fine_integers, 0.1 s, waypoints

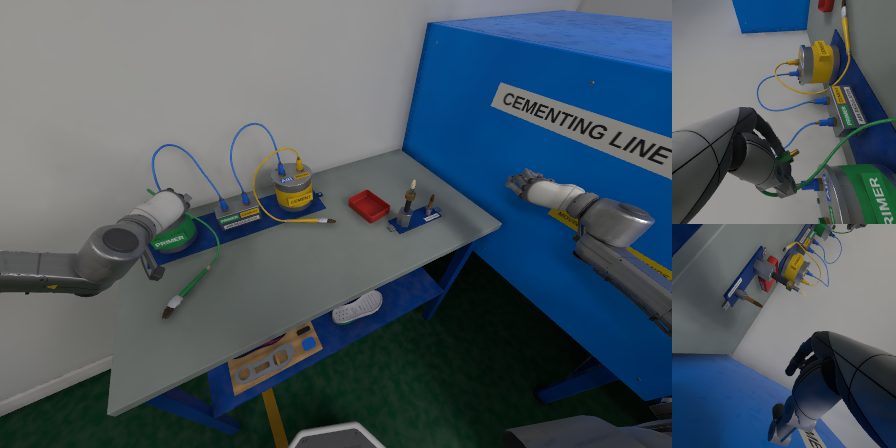R 660 -629 217, 93 -33 -13, 34 94 2, 27, tips 15 21 122, 17 81 123, 6 47 80, -11 43 71. L 667 349 210, 72 48 -50, -65 72 -25, 0, tips 19 -42 120, 19 -69 122, 7 -48 68, -11 -46 60. Base. Camera 135 -11 644, 70 -9 -71, -13 -99 0
66046,-62914,21711,3085,16755,-2423,2728,1480,2058,12175,1654,8115,12305,650,4698,8013,-1064,4327,7132,66693,34888,20992,-8969,18980,1781,9,1851,-4234,12002,1856,-6880,12225,703,-4846,6753,-1088,-4624,6026,0,0,0

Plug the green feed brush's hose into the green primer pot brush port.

66094,-62925,21663,3087,16764,-2433,2716,1488,2071,12167,1679,8131,12300,674,4707,7855,-1045,4423,7007,69816,42355,21297,-5982,18118,2246,0,2048,-7422,10310,2756,-2880,9247,703,-4847,6746,-1084,-4581,6037,-2,-3,-4
